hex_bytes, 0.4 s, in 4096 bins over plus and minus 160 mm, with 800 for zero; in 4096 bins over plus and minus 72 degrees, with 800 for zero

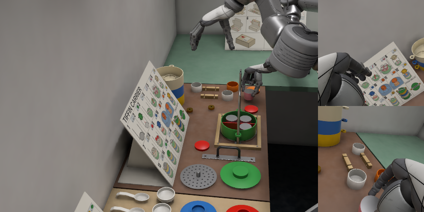R 324 898 1519, -27 95 -15, -55 -2 83, 24, tips 14 21 134, 16 76 136, 7 47 75, -11 44 67. L 144 554 1255, 0 100 0, 98 0 -20, 104, tips 9 10 133, 25 -112 135, 6 -113 135, -11 -113 131. Base. Camera 950, -4 53 85, 100 7 0

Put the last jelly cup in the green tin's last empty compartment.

B8C8F0658800800800E928008008008008008008018007EA80080D7EF7FE7FC803800800800000800800800800800800800800800800800800800800800
